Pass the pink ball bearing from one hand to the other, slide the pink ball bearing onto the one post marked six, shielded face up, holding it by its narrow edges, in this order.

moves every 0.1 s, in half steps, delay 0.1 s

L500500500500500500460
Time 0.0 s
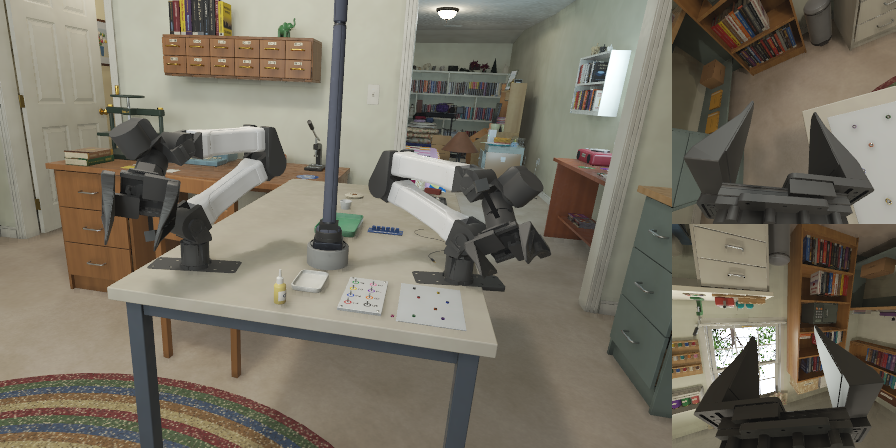C517 R416569423519541411596511526075 L574572417492555417424551541075

L494500501501506496460
L483500502500516487460
L472502503501526477463
L464502507501536470500
L461502510501542464500
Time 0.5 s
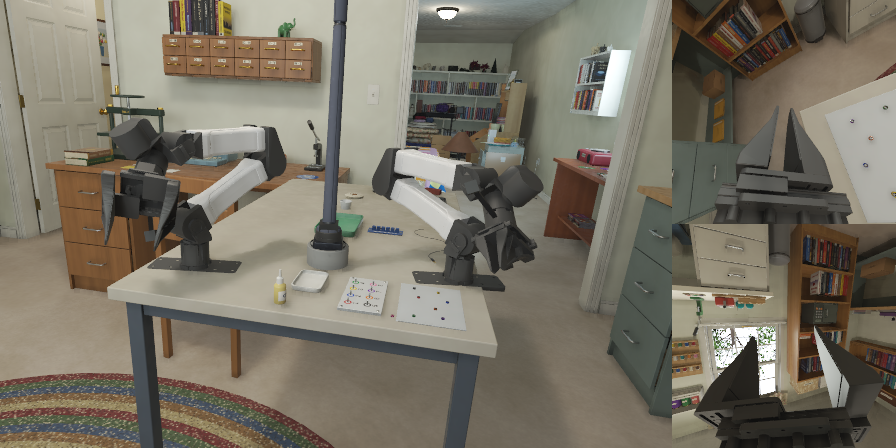C517 R416569423519541411596511526075 L571572418489556418433556548014

L461504510499544463500
L463506511499546463500
L464506512498546465500
L467506512496546463500
L470506514495546465500
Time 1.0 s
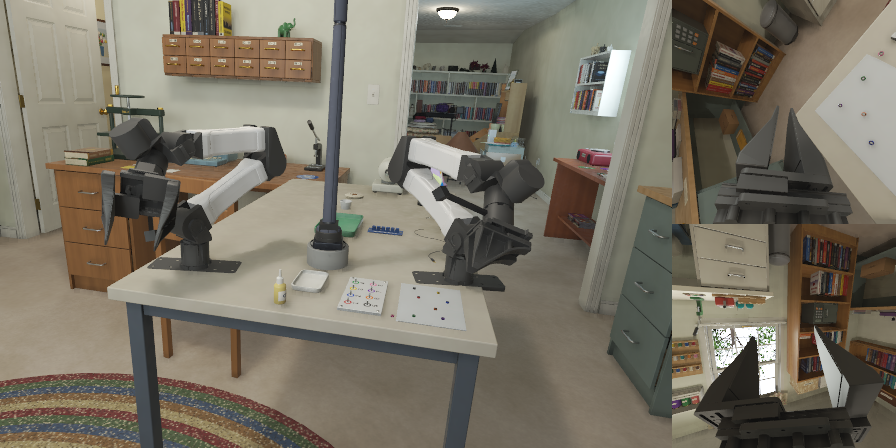C517 R416569423519541411596511526075 L560574421474562426479571567014

L473506514494546467500
L476506514494546467500
L477506512491548467500
L479506514491548467500
L481506513490548468500
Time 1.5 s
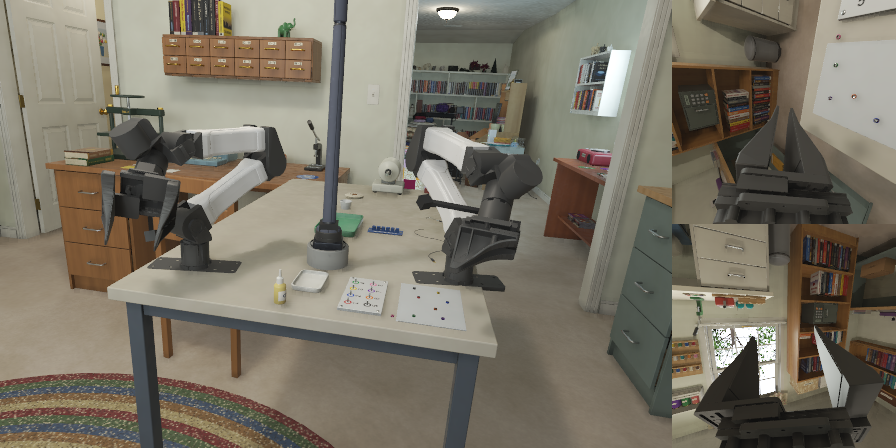C517 R416569423519541411596511526075 L554575424464566434523575563014

L483506515488548470500
L486506511488548470500
L486506511487548471500
L484504510487548471500
L487504510486548473500
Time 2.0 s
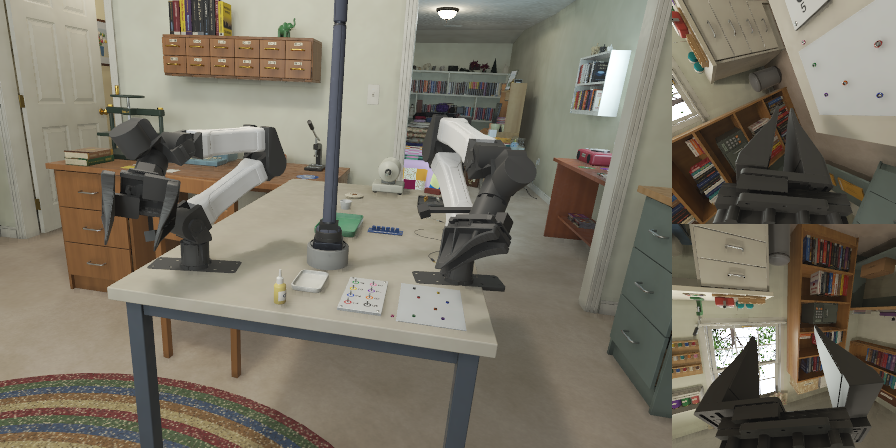C517 R416569423519541411596511526075 L549577428455571446566568534014

L488504508486550473500
L489506507485550475500
L491506505483552476500
L491508505485552477500
L490506502485552477500
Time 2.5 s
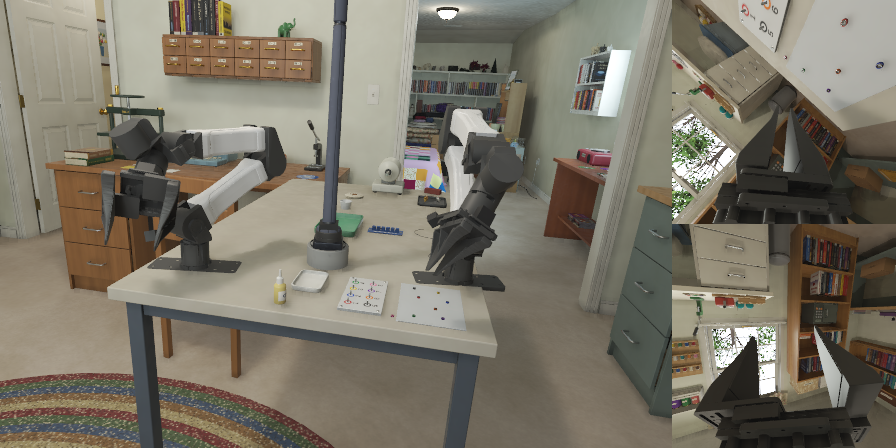C517 R416569423519541411596511526075 L546578430449575457585553492014

L489504501484552479500
L488504498482552480500
L488504498482552480500
L487504497481552482500
L487504494481552482500
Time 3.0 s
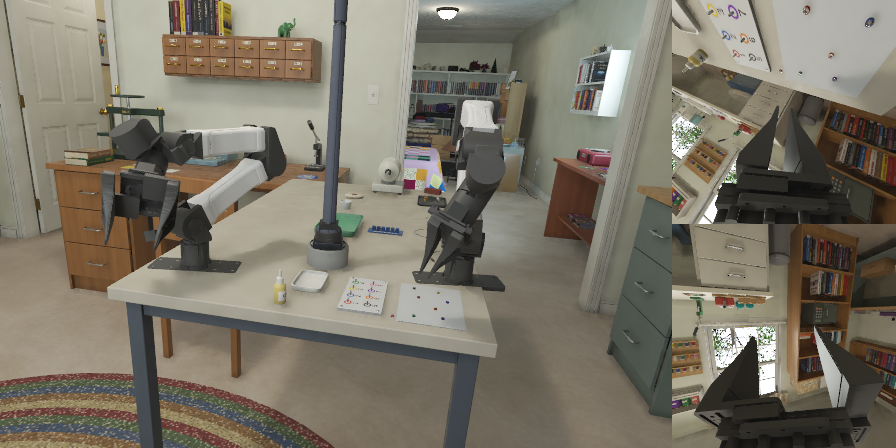C517 R416569423519541411596511526075 L543580431446579470579534449014

L487504494481552485500
L482504493481552485500
L481504492481554485500
L479504491482554488500
L473518488483550489500
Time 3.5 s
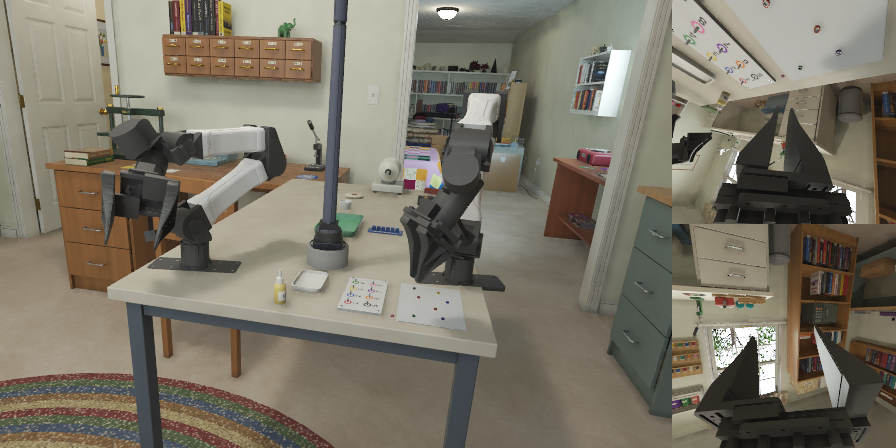C517 R416569423519541411596511526075 L539581429446582482550515415014

L461538484485542490500
L459550484489528494500
L468552492
L478542498
L486532499
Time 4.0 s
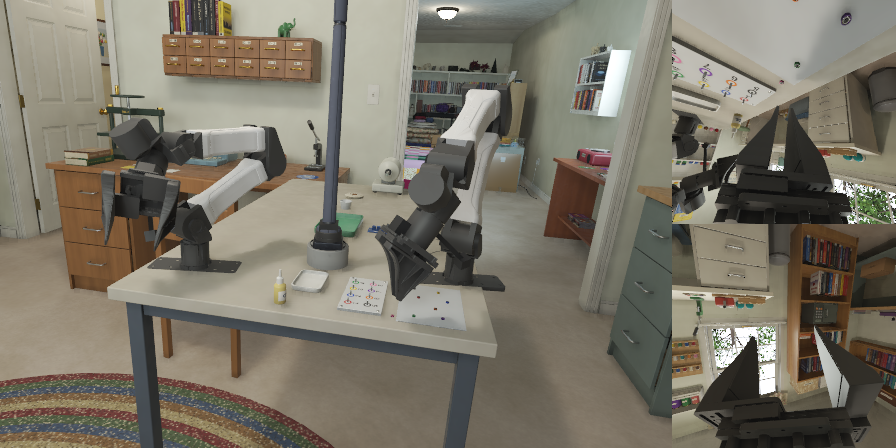C517 R415569423519541411596511526075 L531590427447584488528504404014

L491524498
L494520501
L496514502
hold
hold
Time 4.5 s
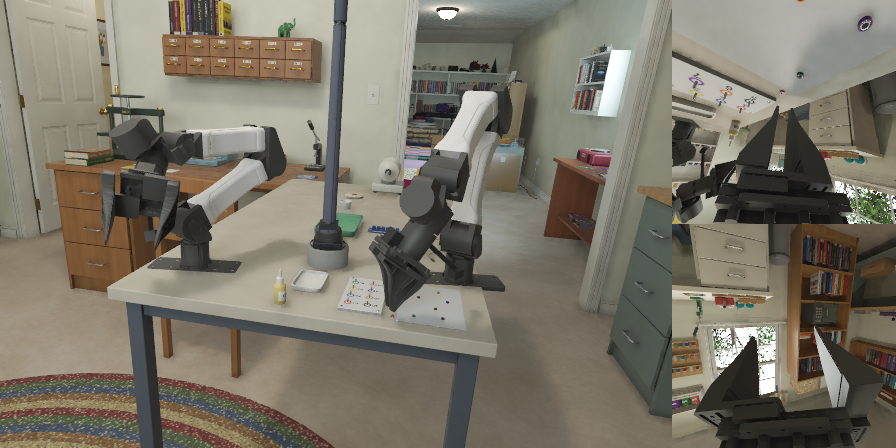C517 R416569423519541411596511526075 L529594426447584488528504404014

hold
L503508505502502494500
L506512512504502493500
L506514512504502493500
L503512505
L502512504
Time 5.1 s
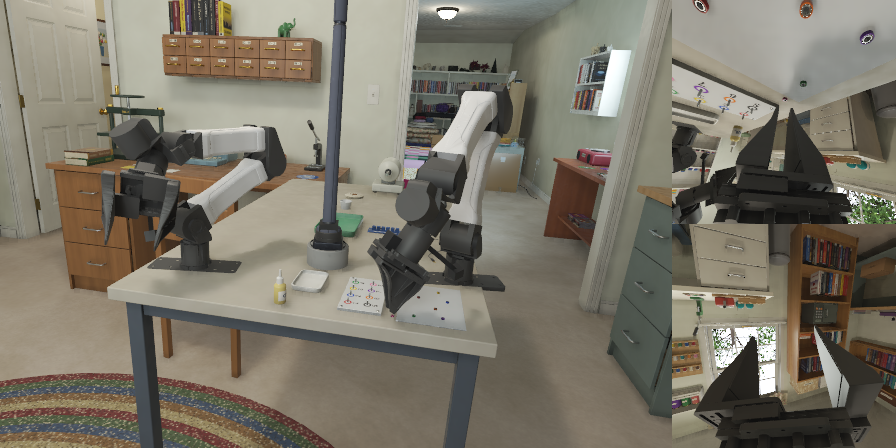C517 R416569423519541411596511526075 L530596428450586490527505404014

L502510504
hold
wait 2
L503506500
L503510500
L503510500
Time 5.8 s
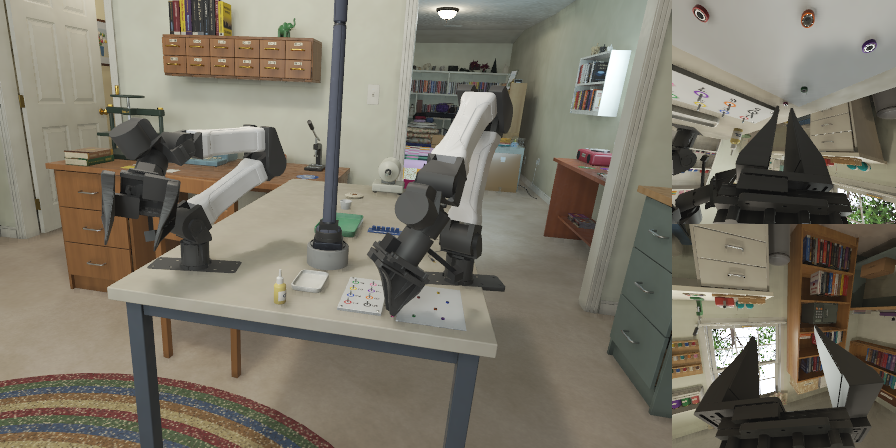C517 R416569423519541411596511526075 L530598428450586490527505404014

hold
L502504501
hold
L503504500
hold
L502504501501500498497
hold
L503504500501500498497
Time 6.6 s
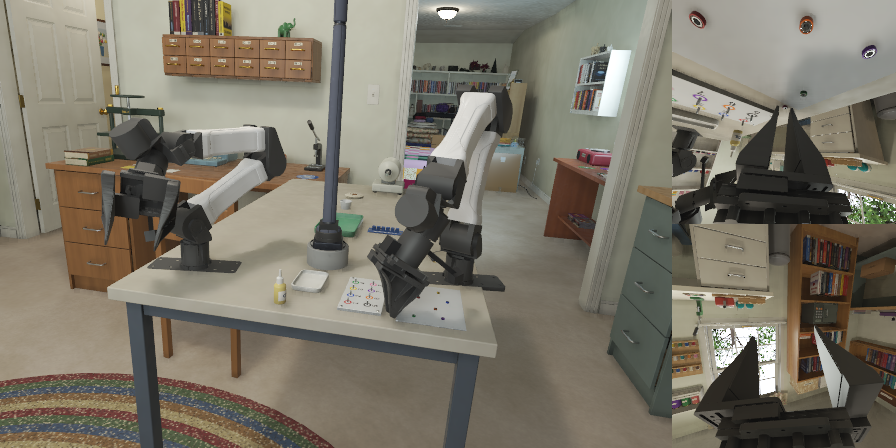C517 R416569423519541411596511526075 L530598428450586491526505404011

hold
L502504501500500500497
hold
hold
L503504503501500498508
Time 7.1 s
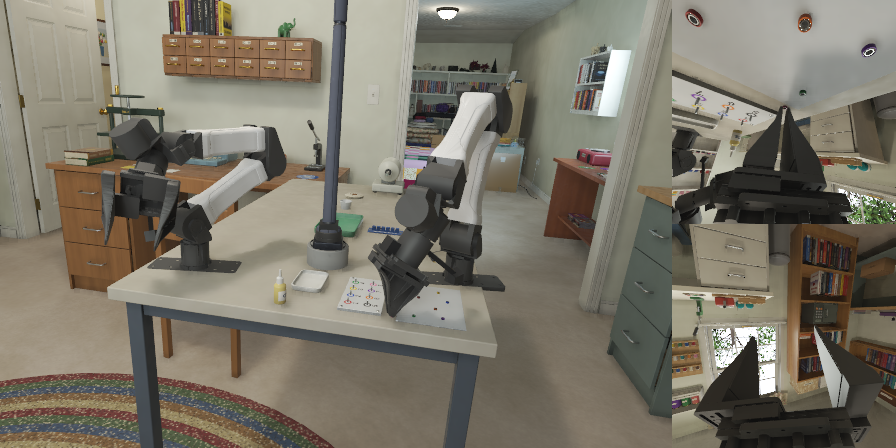C517 R416569423519541411596511526075 L530598428450586490527505404005

hold
L503504503
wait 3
R513490487493494502460 L495478496502494504500
R526478475487486503460 L486450489502486510500
R542462462481476505460 L472414474501476521500
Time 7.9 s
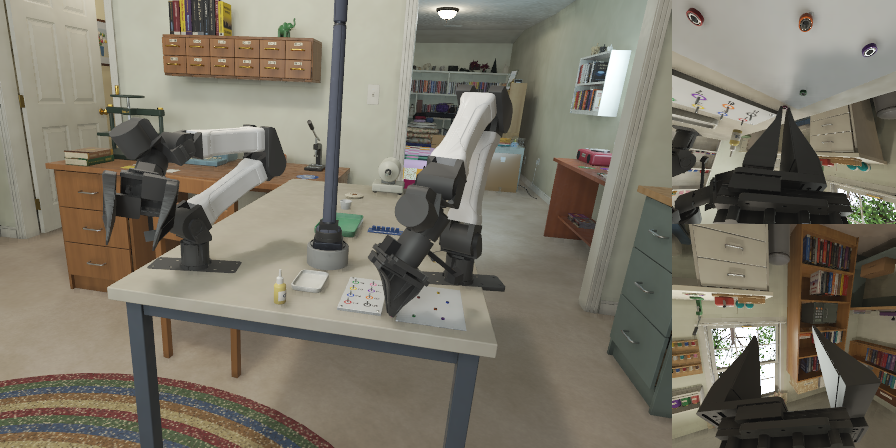C517 R416569422520540411596511527060 L530598428449586490528505404006

R552454455476472504478 L461396466500468531500
R561448457473470504500 L449404458504462539500
R566446463473472501500 L442426458507462545500
R571446473474472500500 L438440459510464547500
R576446479477470497500 L438442462512468549500
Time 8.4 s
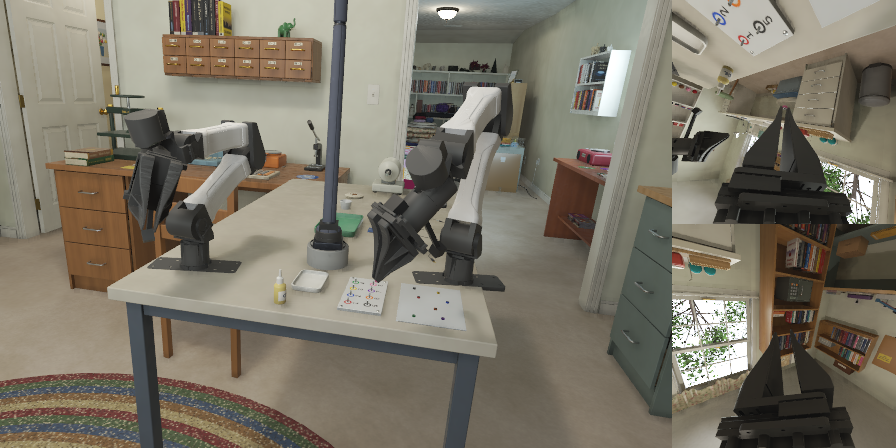C517 R430557413541523412586522545016 L520577420433570476549519415006

R577446488477470497500 L440440466512474551500
R575444494477472494500 L446442471515478551500
R576440502475472493500 L452440476518482551500
R576440505476472491500 L457436480519486549500
R577442514476472491500 L465432487519492549500
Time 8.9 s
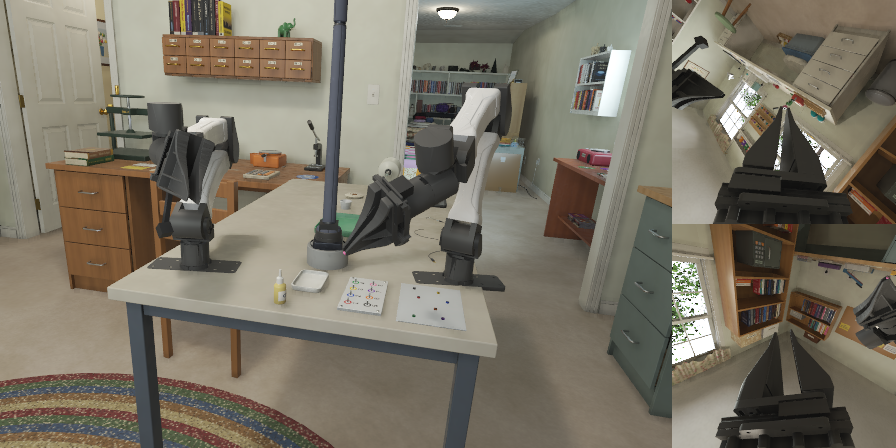C517 R449544411563504423574529561016 L505562411415540465552551431006

R574444519478472489500 L469430493519496549500
R575444528479470488500 L474428500520500548500
R573446534482470488500 L481426508520504545500
R568444540482470488500 L487426515520510542500
R565440547480470486500 L494426521520514539500
